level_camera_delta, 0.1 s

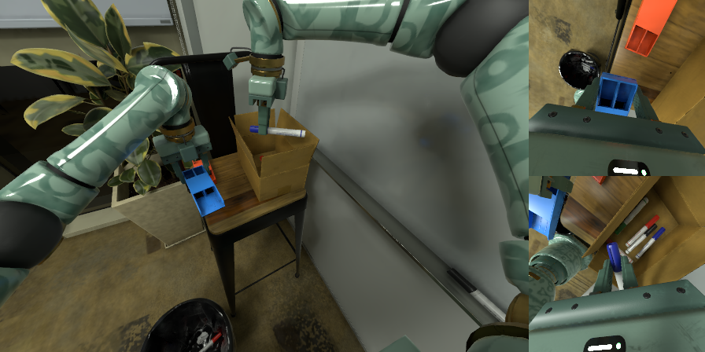R -1 213 408, -4 100 0, 21 1 98, 17. L -187 319 350, -1 100 3, 84 0 54, 55. Base. Head -20 43. Camera 1204, 0 68 73, 100 0 0

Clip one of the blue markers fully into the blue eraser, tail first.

R494502458499452500491 L500500500500500500489
